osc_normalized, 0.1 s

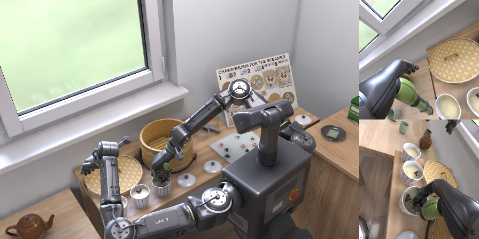R 414 166 74, -9 -3 -100, 56 83 -8, 8, tips 16 34 125, 24 57 126, 7 59 126, -9 41 63, -21 39 56. L 488 401 191, 0 0 -100, -99 -16 0, 96, tips 15 12 123, 21 -106 124, 4 -106 125, -13 -107 122, -28 -104 102. Base. Camera -579 819 1263, 64 -49 -60, -64 -77 -5

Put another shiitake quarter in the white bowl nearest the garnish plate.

[-0.008, -0.003, -0.003, -0.031, 0.075, 0.007, 1.00, 0.000, 0.000, 0.000, 0.000, 0.000, 0.000, 0.000, 0.000, 0.000, 0.000, 0.000, 0.000, 0.000, 0.000, 0.000, 0.000, 0.000, 0.000, 0.000, 0.000, 0.000, -1.00, 0.000, 0.000, 0.000, 0.000, 0.000, 0.000, 0.000, 0.000, 0.000, 0.000, 0.000, 0.000, 0.000, 0.000, 0.000, 0.000, 0.000, 0.000]
